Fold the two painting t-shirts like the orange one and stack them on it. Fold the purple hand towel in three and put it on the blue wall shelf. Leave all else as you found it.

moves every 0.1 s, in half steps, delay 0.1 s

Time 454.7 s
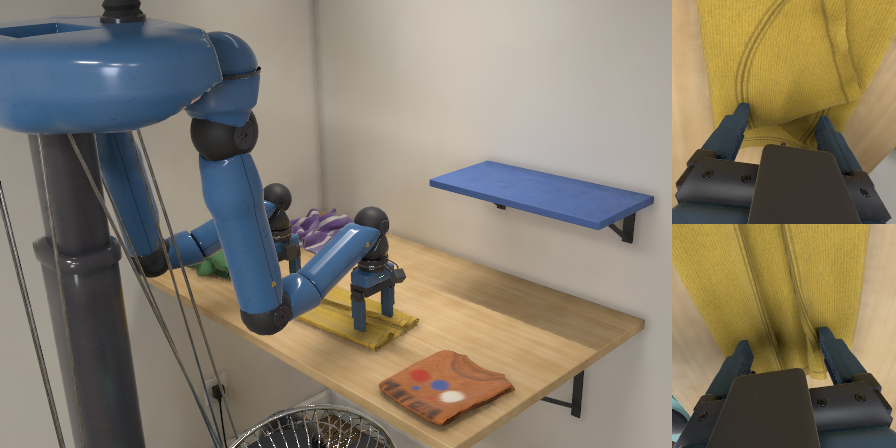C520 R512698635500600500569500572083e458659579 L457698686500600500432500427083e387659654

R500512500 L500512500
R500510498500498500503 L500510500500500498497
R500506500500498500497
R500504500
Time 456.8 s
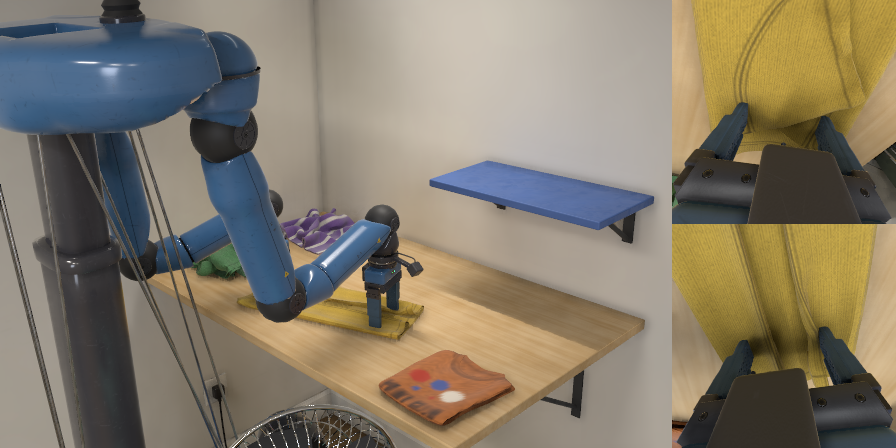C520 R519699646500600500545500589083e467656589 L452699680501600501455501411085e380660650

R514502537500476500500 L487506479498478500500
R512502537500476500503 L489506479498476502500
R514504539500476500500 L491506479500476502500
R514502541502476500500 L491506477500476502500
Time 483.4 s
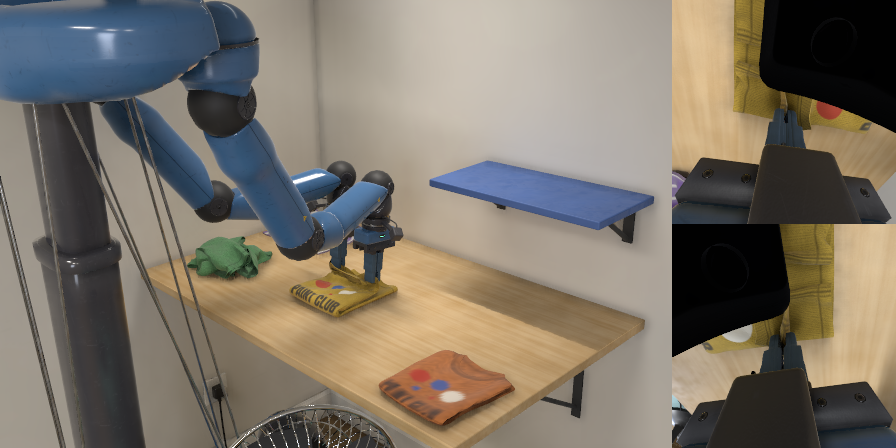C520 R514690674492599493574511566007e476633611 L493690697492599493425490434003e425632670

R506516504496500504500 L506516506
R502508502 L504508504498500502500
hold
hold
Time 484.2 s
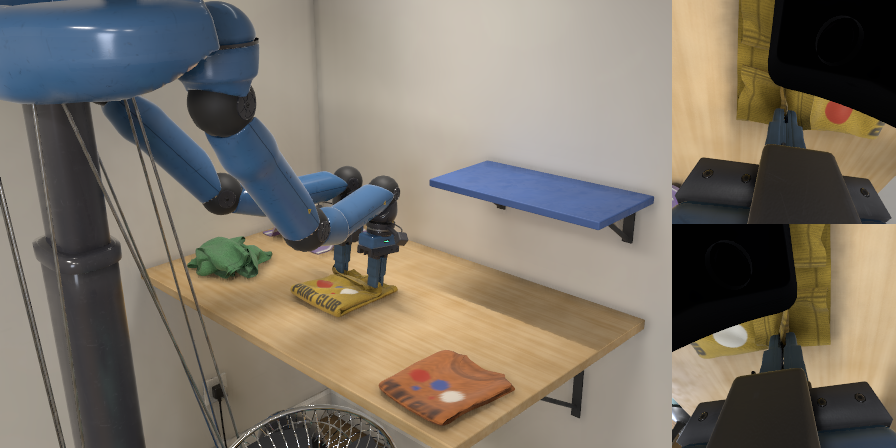C520 R515693675489599491574514566007e477631613 L494693698490599491426486434003e427630671

R494502496 L494500494
R491502491 L491500491
R491500491 L489500491
R490500493 L490500493
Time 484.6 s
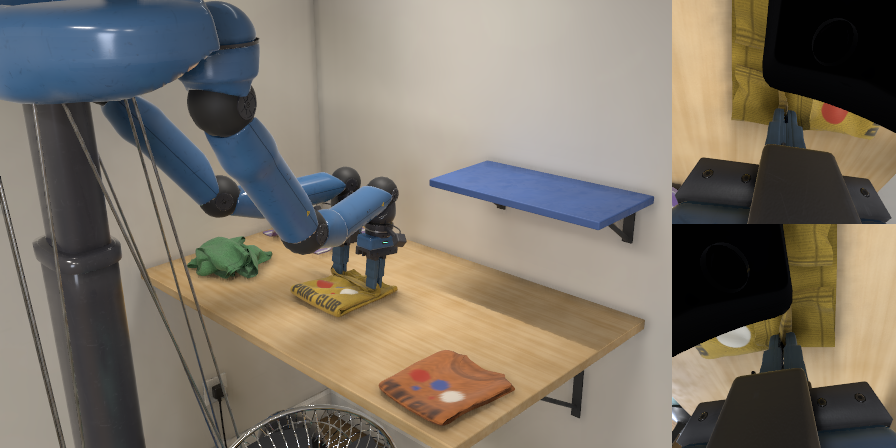C520 R513693673489599491574514566007e476632612 L493693697490599491426487434002e425631670

R492500494500500500497 L492500496500500500510
R498500498 L498502498500500500504
R504500502502500498504 L502500500500500500508
R506500504 L504500504
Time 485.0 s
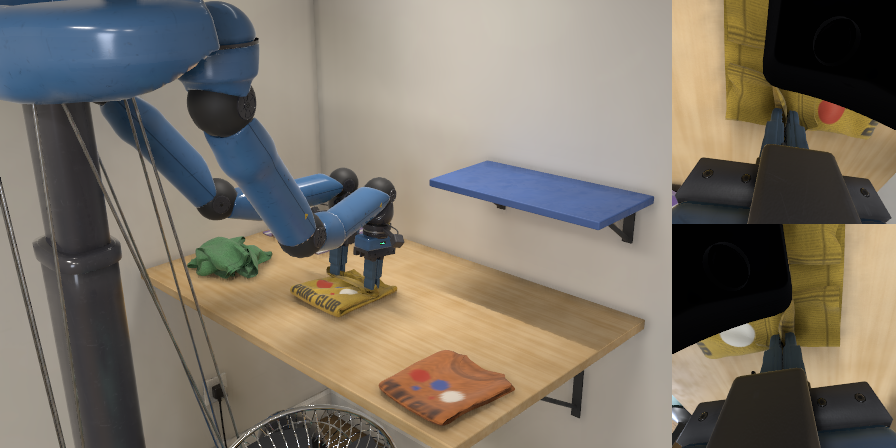C520 R513693673490599492574513566005e475633611 L492693696490599491426487434012e425632670

R504500504500500498512 L504500504502500498505
R504498504500500498500 L504498504
R504498504502500498510 L504498504502500498511
R504498502502500498500 L504498504502500496500
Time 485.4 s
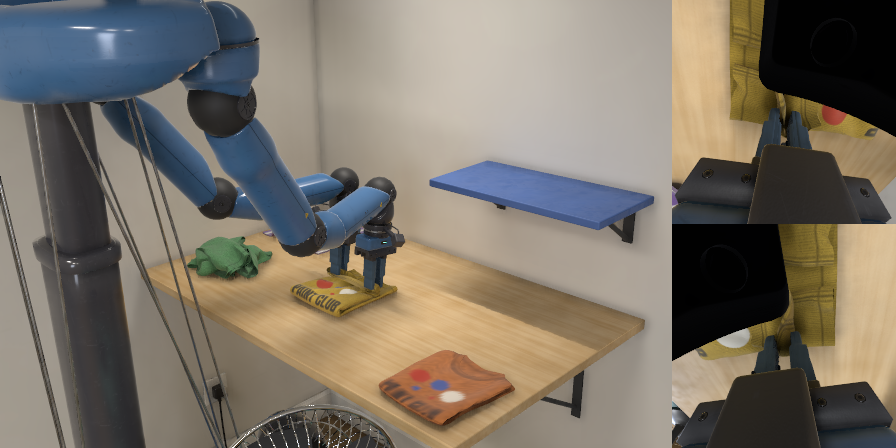C520 R514693674491599492575511566024e476633611 L493693697491599493426488434013e425632670

R502498500502500496500 L502496502502500496500
R500494500504500496500 L500492500504500496500
R498488500504500496500 L500490498504500494500
R498484498504500494500 L500486498504500494500
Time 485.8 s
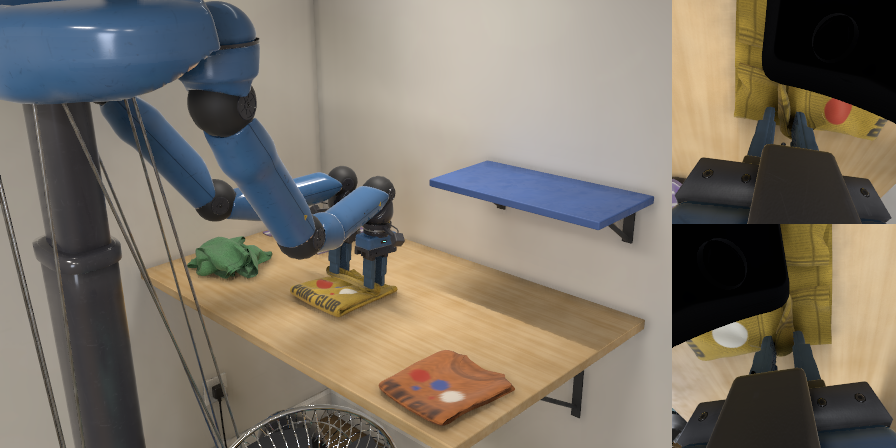C520 R514692674493600495575508566024e475634610 L493692697494600495425492434024e424633669

R498484498504500494500 L498484498504500496500
R498486498504500496500 L496486498504500496500
R498490498 L498488500
R498494500 L500492500
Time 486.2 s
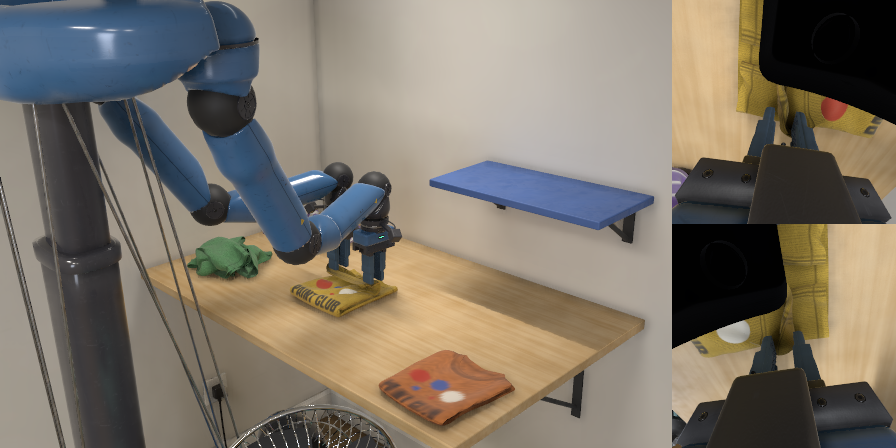C520 R513689674497600498575504566024e473636607 L493688697498600498425497434024e421635667

hold
hold
hold
R504498502 L504498502
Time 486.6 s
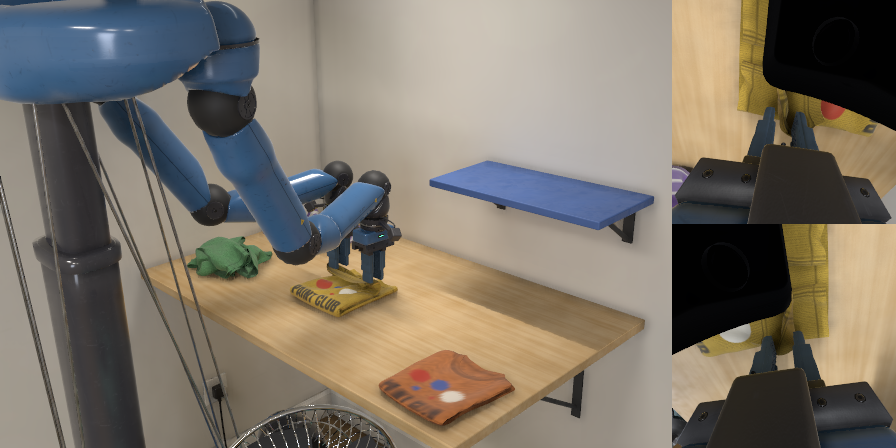C520 R513688674497600498575504566024e473635608 L493688697497600498425497434024e421635667

R510496507 L508496506
R513494511 L513494513
R515494513 L515494515
R519496517500500498500 L517496515
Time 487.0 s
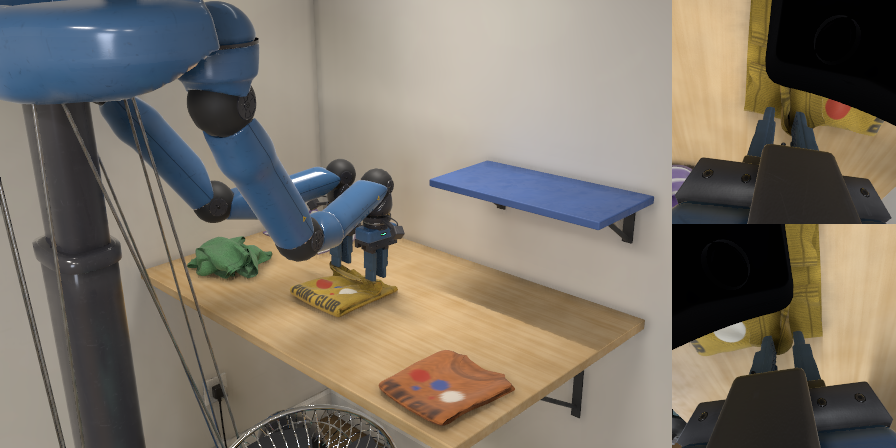C520 R516687676497600498575504566024e475633610 L496687699497600498425497434024e424633669

R519498517 L519496517502500498500
R519496517502500498500 L519498517
R519498515 L519498517502500498500
R519500515502500498500 L519500515502500498500
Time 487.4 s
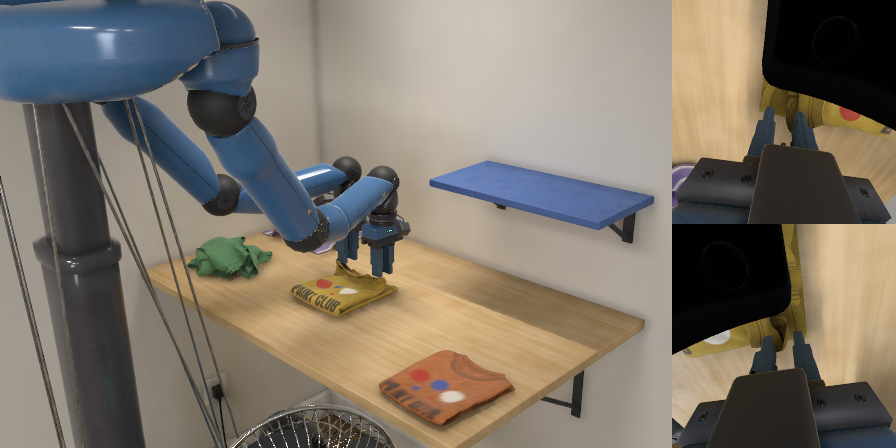C520 R520687680498600498575503566024e478630614 L500687703498600499425498434024e428629671

R517500515502500496500 L519500515502500496500
R515500513 L515500513
R511500511502500498500 L511500509
L506500504
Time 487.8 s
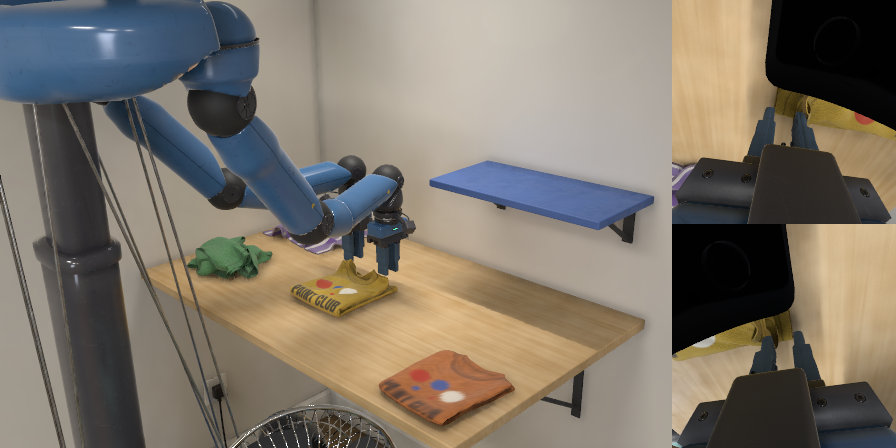C520 R524687683500600500575500566024e480628616 L503687706500600500425500434024e431627673

hold
hold
R500500500
hold
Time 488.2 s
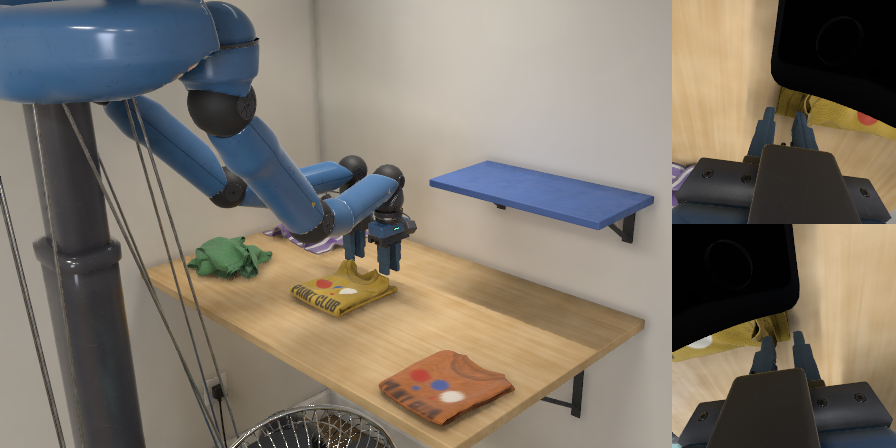C520 R524687683500600500575500566024e480628616 L504687706500600500425500434024e431626673

hold
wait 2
R504494504500500500503 L504496504502500500503
R509490509500500500508 L509492509502500500508
R513488511 L513486511
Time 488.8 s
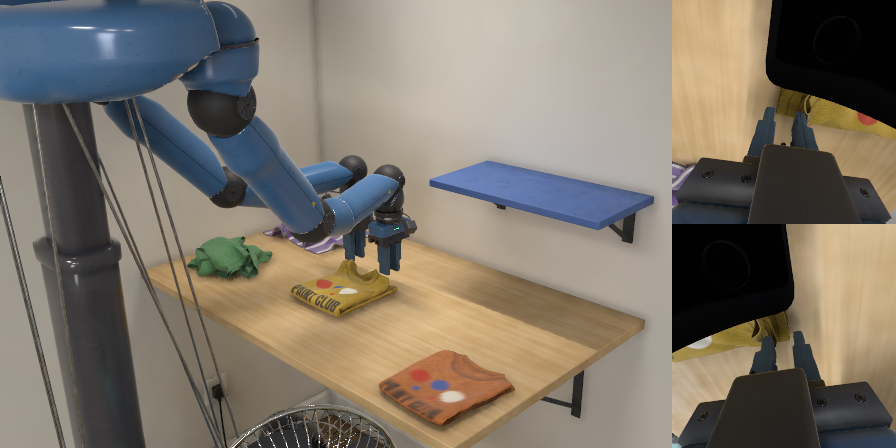C520 R524687683500600500575500566024e480627617 L504687707500600500425500434024e431626673

R513484511500500500513 L513482511500500500516
R511478509 L509480509
R508478506500500500506 L508476506500500498506
R504478504 L504476504
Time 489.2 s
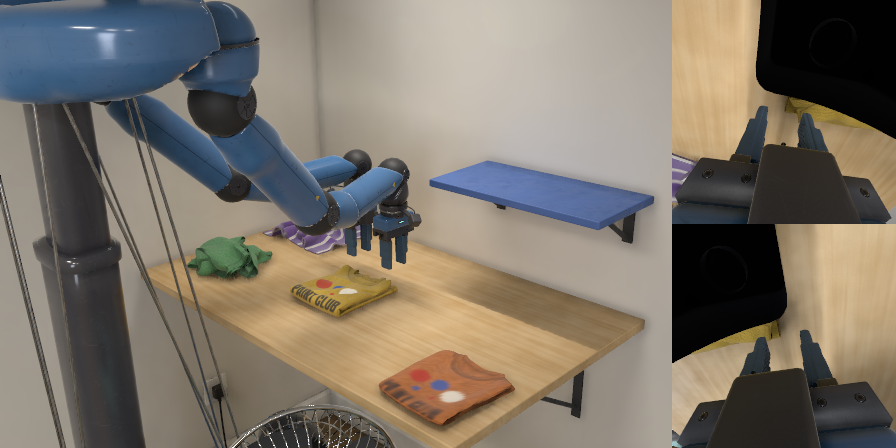C520 R527683686500600500575500566045e483624620 L507683709500600501425500434045e434623675

R500480502 L502480502
R500488500
L500496500
hold
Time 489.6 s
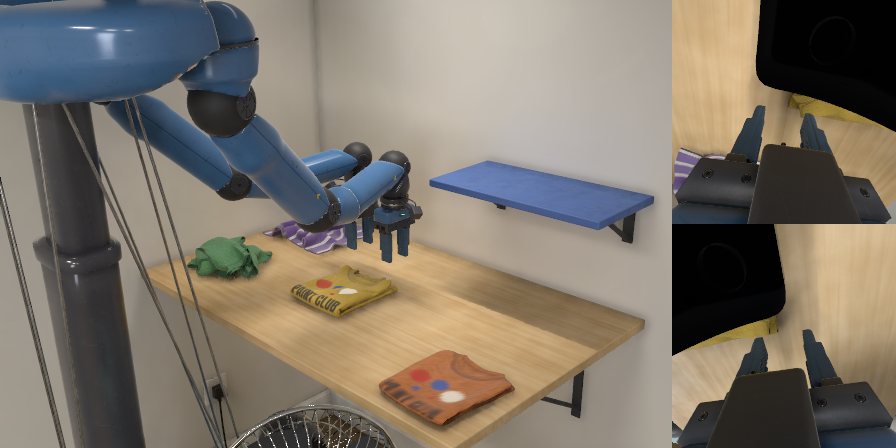C520 R528680686500600500575500566045e483623620 L507679709501600501425501434045e434623675

hold
R487504489498500502500 L489504489498500504500
R475508476496500506503 L475510476496500506503
R470514470494500508500 L468516470494500508500
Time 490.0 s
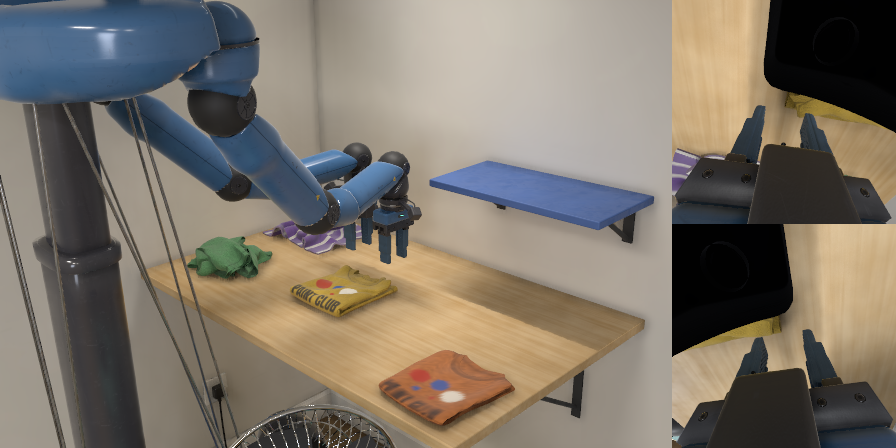C520 R526681685499600499575502566045e483624619 L506680708499600500425499434045e434623675

R468522468494500508505 L468522468492500508505
R472530474494500508500 L472528472492500508500
R477534479494500506500 L479532479496500506500
R487532487 L485534487498500504500
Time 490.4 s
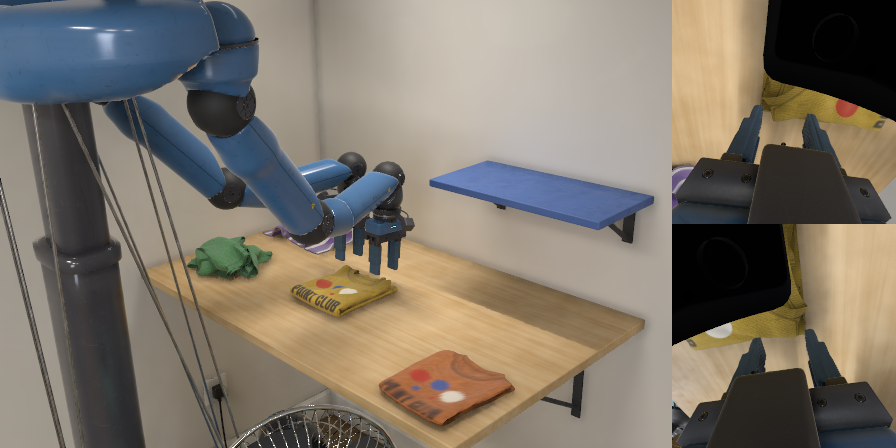C520 R520686679493600494575509566050e480628616 L499685702494600494425492434050e430627673

R491530491500500502500 L491532491
R494518496 L496518496
hold
hold
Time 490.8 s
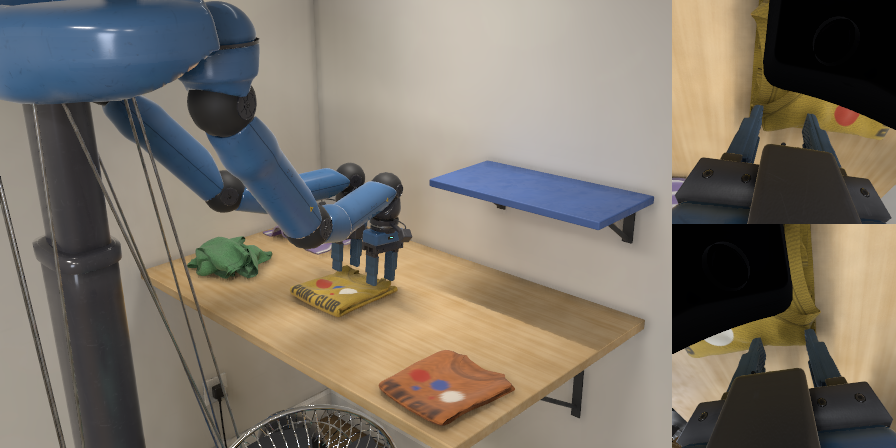C520 R518691677492599494575510566050e479630614 L498691700493600494425490434050e429628672

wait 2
R500502500 L500502500
R502506500 L500506500
R502512500 L502512500
R500516500 L502516500
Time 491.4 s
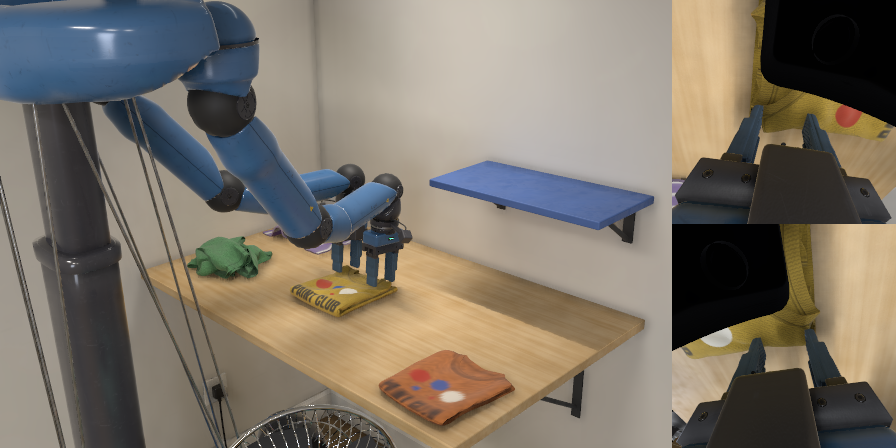C520 R518693677492599493575510566050e479629614 L498693700493600494425490434050e429628672

R500520502 L502518500
R500520502 L502518500
R500518500 L500518500
R500516500 L502516500
